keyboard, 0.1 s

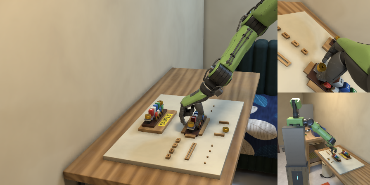R 174 601 1282, -2 100 3, -98 -2 22, 19, tips 15 23 124, 15 69 125, 7 44 68, -10 41 60. Base. Camera 1491, -2 34 94, 100 5 0

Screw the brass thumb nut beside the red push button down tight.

> d1 w1 i1 q12 j1 x1 middle 0 0 1 ring 0 0 1
